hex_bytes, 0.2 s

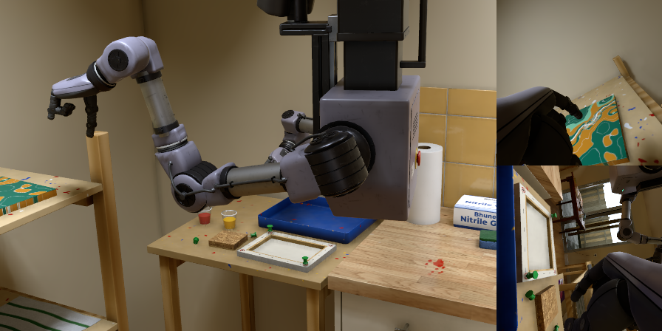R 28 695 2085, -67 72 -18, 4 -21 -98, 11, tips 15 28 125, 22 65 126, 5 43 74, -11 41 66, -27 38 59. L -403 316 1439, -31 94 16, 91 34 -25, 59, tips 15 4 124, 25 -97 125, 5 -43 74, -11 -40 66, -27 -38 60. Base. Camera 837, -1 29 96, 100 4 0

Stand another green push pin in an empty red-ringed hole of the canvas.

8439469DF7F78037F6FD980082B7F37F97DB7F3800800800800800800800800800800800800800800800623800800800800800800800800800800800800800800800800800800
